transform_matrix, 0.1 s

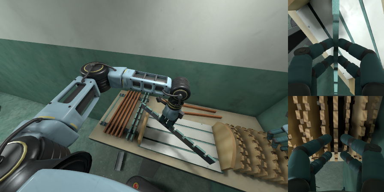R 524 -453 160, 0 0 -100, 13 -99 0, 15, tips 19 -15 131, 19 16 131, -19 16 131, -19 -16 131. L 408 24 177, -4 0 -100, 92 -38 -4, 2, tips 19 9 130, 19 -10 130, -19 -9 130, -19 9 130. Base. Camera 129 32 619, 65 29 -70, 41 -91 0
right matrix: 0.991 0.131 -0.004 0.524 0.131 -0.991 0.003 -0.453 -0.004 -0.004 -1.000 0.160; gripper: 0.015; thumb: 0.019 -0.015 0.131; index: 0.019 0.016 0.131; middle: -0.019 0.016 0.131; ring: -0.019 -0.016 0.131
left matrix: 0.379 0.924 -0.041 0.408 0.925 -0.379 0.005 0.024 -0.011 -0.040 -0.999 0.177; gripper: 0.002; thumb: 0.019 0.009 0.130; index: 0.019 -0.010 0.130; middle: -0.019 -0.009 0.130; ring: -0.019 0.009 0.130
base: 0.000 0.000 0.000

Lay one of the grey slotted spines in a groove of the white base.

right matrix: 0.991 0.131 -0.005 0.524 0.131 -0.991 0.003 -0.453 -0.004 -0.004 -1.000 0.160
left matrix: 0.179 0.983 -0.052 0.387 0.984 -0.179 -0.003 -0.025 -0.013 -0.051 -0.999 0.174; gripper: 0.000; thumb: 0.019 -0.013 0.117; index: 0.019 0.023 0.109; middle: -0.019 0.022 0.109; ring: -0.019 -0.022 0.109
